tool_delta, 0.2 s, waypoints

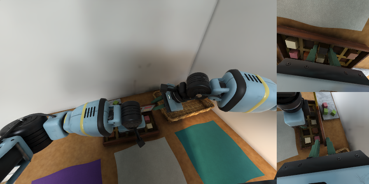R 79 377 312, -58 78 24, -19 -42 89, 22. L -34 491 241, -5 98 20, -98 0 -21, 37. Base. Head -6 43. Camera 526, 0 68 73, 100 0 0

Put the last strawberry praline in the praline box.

L498500485 B500500500 E499500
